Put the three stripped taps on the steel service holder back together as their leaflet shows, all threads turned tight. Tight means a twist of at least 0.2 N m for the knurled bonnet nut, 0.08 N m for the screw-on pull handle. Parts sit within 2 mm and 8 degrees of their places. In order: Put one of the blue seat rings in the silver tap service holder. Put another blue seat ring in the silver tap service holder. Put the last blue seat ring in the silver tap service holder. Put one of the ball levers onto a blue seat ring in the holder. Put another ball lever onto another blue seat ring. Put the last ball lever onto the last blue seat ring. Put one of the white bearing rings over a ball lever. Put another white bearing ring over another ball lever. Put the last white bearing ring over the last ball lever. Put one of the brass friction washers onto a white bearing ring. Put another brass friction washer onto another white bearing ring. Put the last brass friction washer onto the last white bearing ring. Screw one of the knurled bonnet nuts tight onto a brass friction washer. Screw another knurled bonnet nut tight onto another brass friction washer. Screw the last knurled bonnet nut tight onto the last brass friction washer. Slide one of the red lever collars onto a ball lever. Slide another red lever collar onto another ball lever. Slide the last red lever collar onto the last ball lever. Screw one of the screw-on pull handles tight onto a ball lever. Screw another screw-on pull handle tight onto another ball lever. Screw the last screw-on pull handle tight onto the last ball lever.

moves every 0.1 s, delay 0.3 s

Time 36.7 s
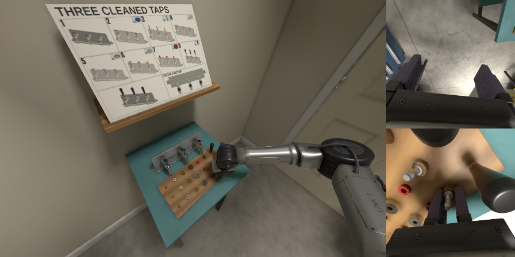C544 R532653322498599514600500510018e609583297 L400565241500600500594500533094e377522163 E481544

R506500492
R503500495
hold
hold
hold
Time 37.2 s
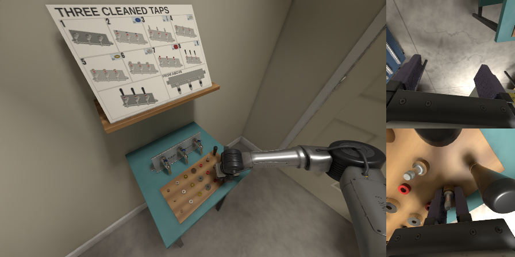C544 R536652322498599514600500509018e613581299 L400565247500600500595500532094e376522169 E481544

R501500500500500500510
R501500500500500500508
hold
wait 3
R499496500500499500500
R499490501
